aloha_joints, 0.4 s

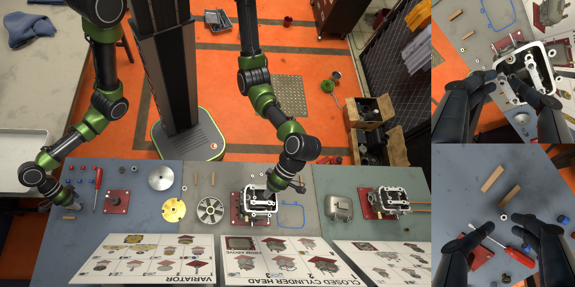R joints 67 11 82 40 -90 95, 324 -618 51, 0 0 -100, -94 -33 0, 25, tips 0 -22 145, 12 20 147, -12 20 147. L joints -12 34 82 30 -88 136, 665 42 251, -1 1 -100, 46 -89 -1, 19, tips 0 19 146, 12 -18 147, -12 -18 146. Torso joints 712. Base. Camera 740 -253 1080, -34 23 -91, 48 88 4
[-0.209, 0.586, 1.433, 0.517, -1.543, 2.372, 0.15, 0.000, 0.019, 0.146, 0.012, -0.018, 0.147, -0.012, -0.018, 0.146, 1.177, 0.197, 1.430, 0.700, -1.575, 1.651, 0.20, 0.000, -0.022, 0.145, 0.012, 0.020, 0.147, -0.012, 0.020, 0.147, 0.712, 0.000, 0.000, 0.000]

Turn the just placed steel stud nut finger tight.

[-0.240, 0.545, 1.504, 0.329, -1.426, 2.677, 0.16, 0.000, 0.020, 0.146, 0.012, -0.018, 0.147, -0.012, -0.018, 0.147, 1.176, 0.197, 1.430, 0.700, -1.575, 1.652, 0.21, 0.000, -0.022, 0.146, 0.012, 0.021, 0.147, -0.012, 0.021, 0.147, 0.712, 0.000, 0.000, 0.000]
